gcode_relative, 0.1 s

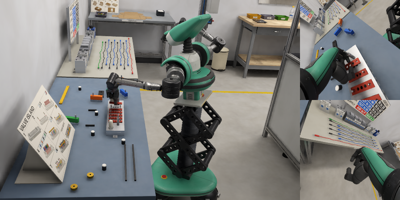R 375 -422 224, 0 2 -100, 100 0 0, 12, tips 17 27 106, 17 66 108, 6 43 74, -10 40 66, -21 40 59. L 331 445 58, -3 1 -100, -52 85 2, 7, tips 18 -31 107, 18 -61 108, 6 -45 63, -10 -43 56, -22 -41 51. Base. Camera -523 1863 897, 36 -82 -44, -90 -43 7

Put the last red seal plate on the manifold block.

T1 G91 G1 X0.0 Y0.0 Z0.0 A0.0 B0.0 C0.0 S12.6
T2 G91 G1 X-0.6 Y0.2 Z-1.2 A-0.1 B0.6 C-0.2 S0.0
